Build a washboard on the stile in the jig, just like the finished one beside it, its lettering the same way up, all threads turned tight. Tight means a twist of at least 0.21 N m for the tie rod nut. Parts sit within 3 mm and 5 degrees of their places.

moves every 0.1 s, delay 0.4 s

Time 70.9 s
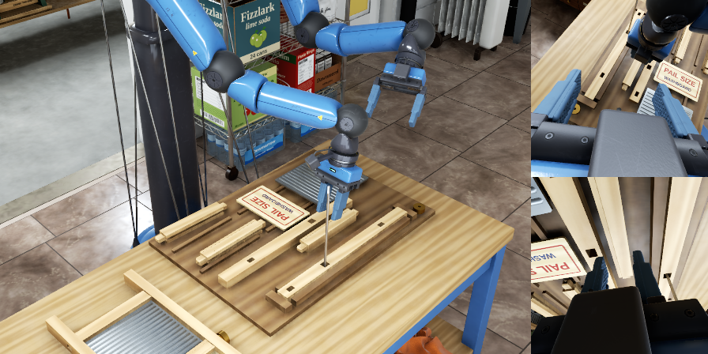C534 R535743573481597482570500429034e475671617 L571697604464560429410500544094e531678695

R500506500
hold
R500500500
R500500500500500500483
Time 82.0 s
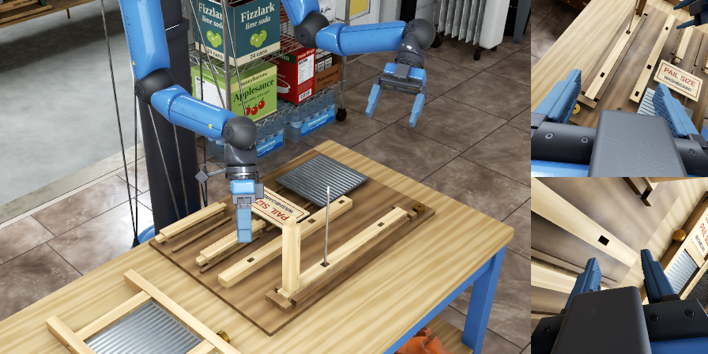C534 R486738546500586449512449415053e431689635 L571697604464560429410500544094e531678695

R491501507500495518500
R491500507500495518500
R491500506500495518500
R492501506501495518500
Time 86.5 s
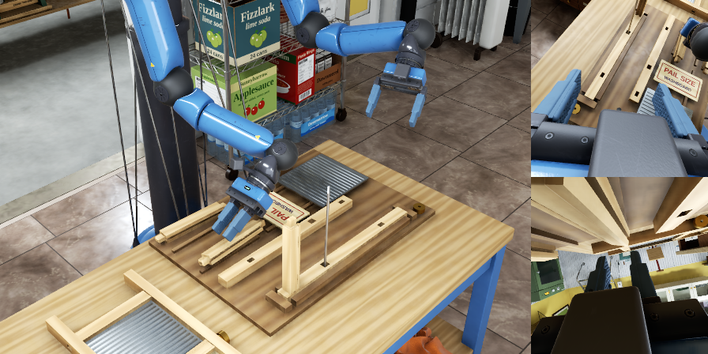C534 R474741555441554440567492427028e443687630 L571697604464560429410500544094e531678695

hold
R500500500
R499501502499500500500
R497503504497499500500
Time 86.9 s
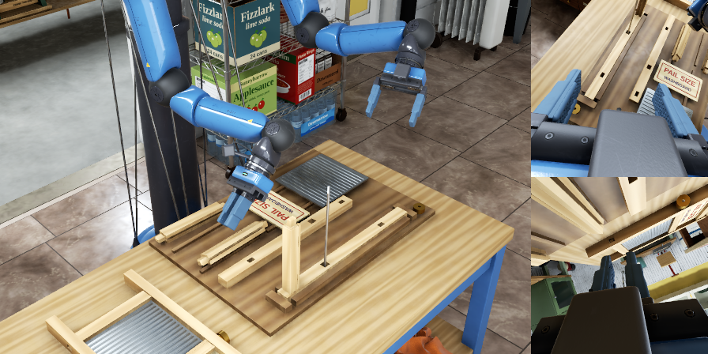C534 R477731550450564441558473423018e440687630 L571697604464560429410500544094e531678695

R493507508494498501527
R488511513490497501500
R486514516487497501500
R487514515487497501500
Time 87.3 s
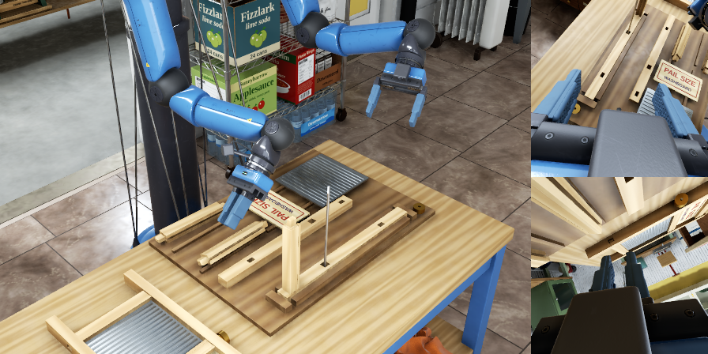C534 R477732551451563440558472423018e440687631 L571697604464560429410500544094e531678695

R489511512490497501500
R493507508493498501500
R496504505
R498502502499500500500
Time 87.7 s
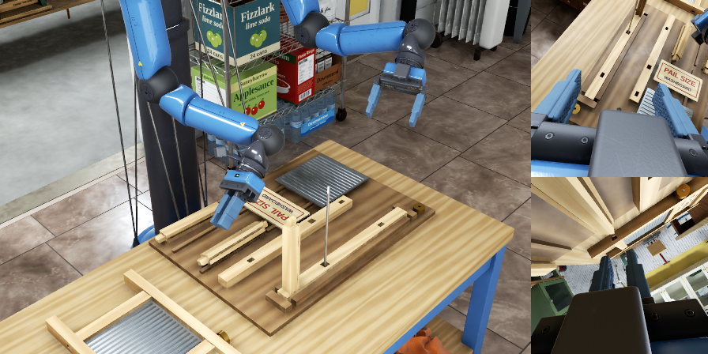C534 R472737557452552429561461431027e433689636 L571697604464560429410500544094e531678695

hold
hold
hold
R501503499
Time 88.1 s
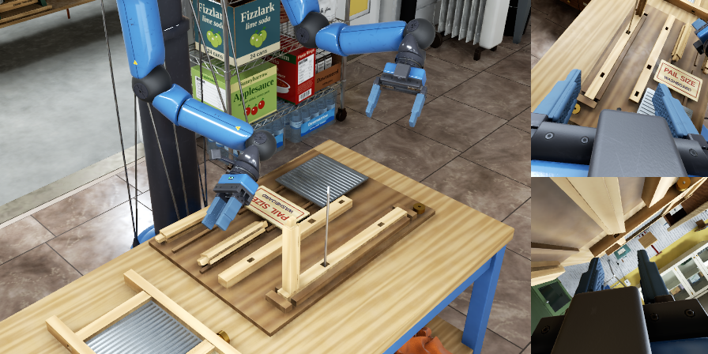C534 R469740560454544423563456436045e428689639 L571697604464560429410500544094e531678695

R503507497
R505513495500500499500
R506517494
R506516495
R504514496
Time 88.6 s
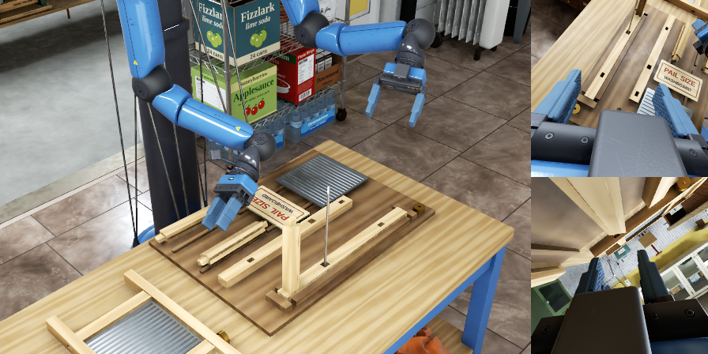C534 R469741560454544423563456436045e429689639 L571696604464560429410500544094e531678695

R503509496
R502505498
R501502500
R500501500
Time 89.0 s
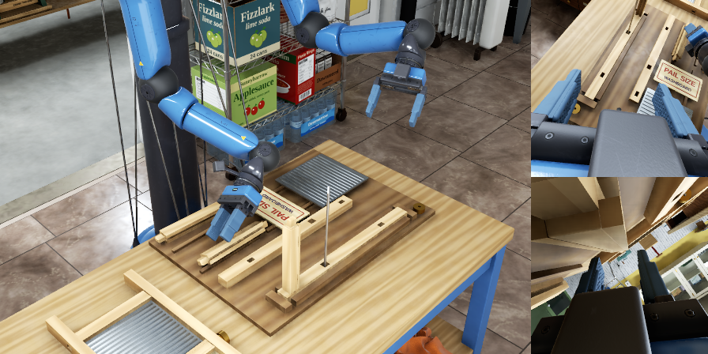C534 R471747557454544423563455436045e434688636 L571697604464560429410500544094e531678695

hold
R500499500500500500473
hold
hold
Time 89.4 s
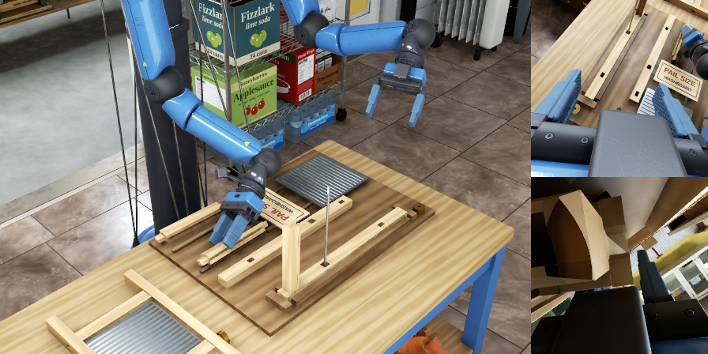C534 R472750556454545423563455436045e436688635 L571697604464560429410500544094e531678695

hold
hold
hold
hold
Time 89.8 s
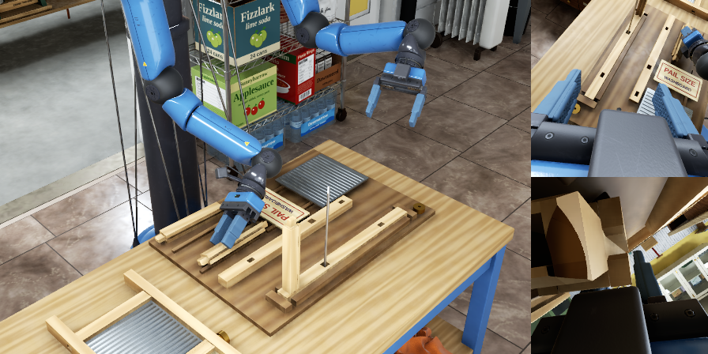C534 R472750556454545423563455436029e436688635 L571697604464560429410500544094e531678695

hold
hold
hold
R499500500
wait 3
R500495500
R500489500500500499500
R502483499501501496500
R505479499502503493500
R507481499503505489500
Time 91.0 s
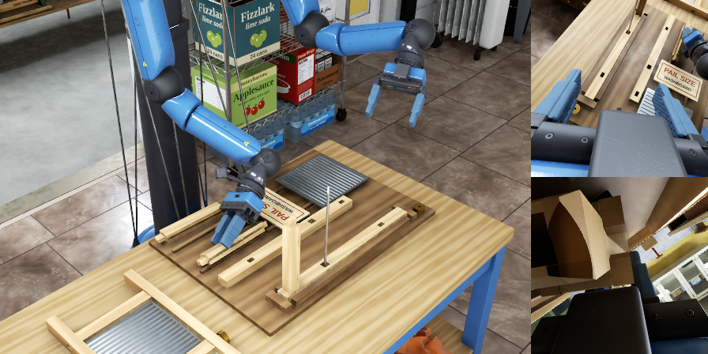C534 R472750556454545423563455436027e436688635 L571697604464560429410500544094e531678695

R509484498503506486500
R511486497504507485500
R512487497504507484500
R513486498504507484500
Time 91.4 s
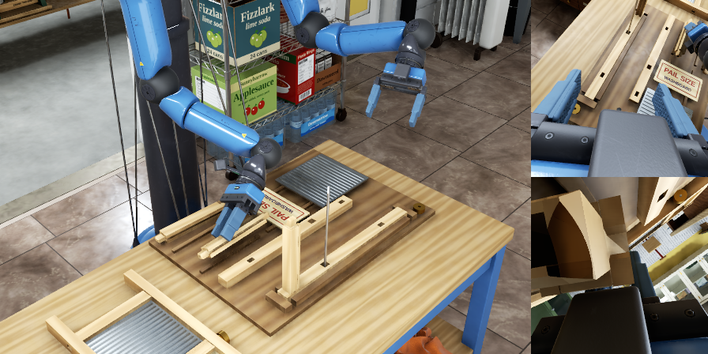C534 R473743556455549425559453434027e433688636 L571697604464560429410500544094e531678695

R512485498505507484500
R513483498505508484500
R514481498504508484500
R516480497504508484500
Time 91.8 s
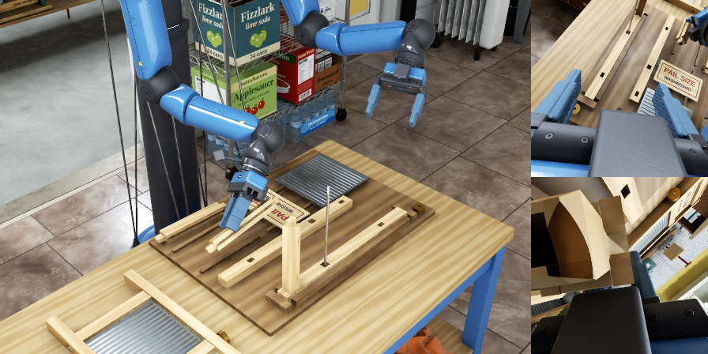C534 R478737555461563433540445426027e433688636 L571697604464560429410500544094e531678695

R516480497505508484500
R516478497505508484500
R517476497505508484500
R518475497505508485500
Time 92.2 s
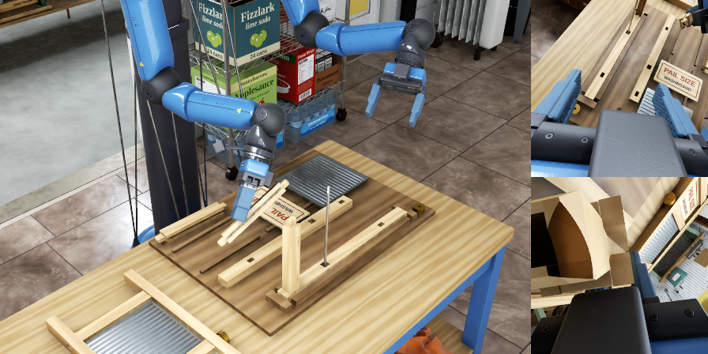C534 R484729554471576441517444419027e435688634 L571697604464560429410500544094e531678695

R519473497504508485500
R520471497504509484500
R521469496505509484500
R522467495505509485500
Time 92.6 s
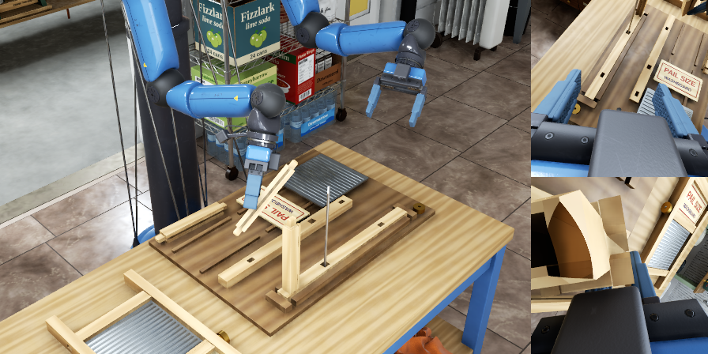C534 R491720552485586451492449414027e439687630 L571697604464560429410500544094e531678695

R522467496505509485500
R524465496504509485500
R525463495504510485500
R526462494504510485500
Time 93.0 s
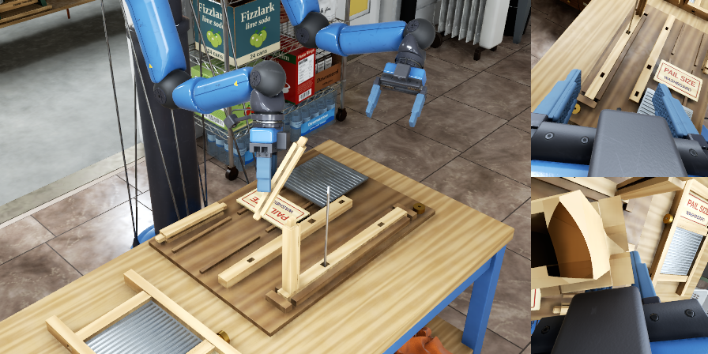C534 R501707551500591458470460414027e445685624 L571697604464560429410500544094e531678695

R527464493504510485500
R528470492503510486500
R528477491503509486500
R524491492503508488500
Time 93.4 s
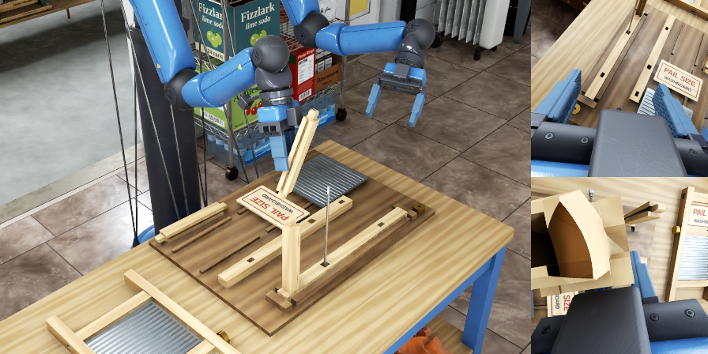C534 R511691549515592463449475418027e453681616 L571697604464560429410500544094e531678695

R518502493502506491500
R510506496500503495500
R504506498500502498500
R501504500500501499500
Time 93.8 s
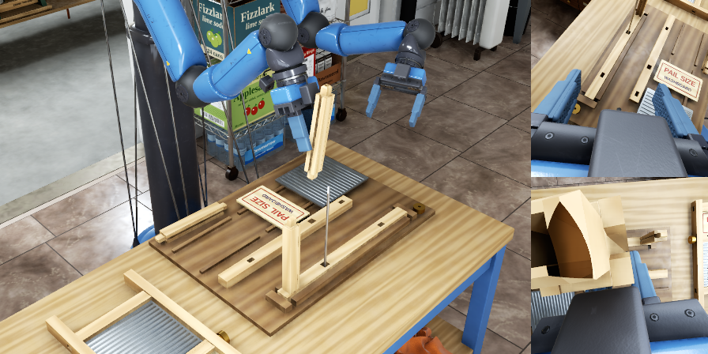C534 R524678545530589465434492426027e460676608 L571697604464560429410500544094e531678695

hold
hold
hold
R500501500
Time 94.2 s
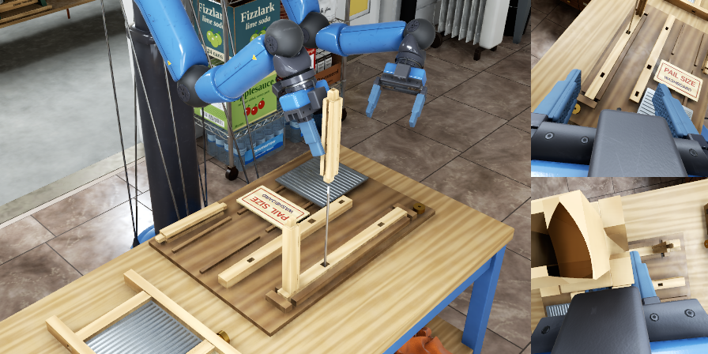C534 R529680543535587464428500430027e461675608 L571697604464560429410500544094e531678695

R500503500
R499506500
R499508500
R500508500
R500507500
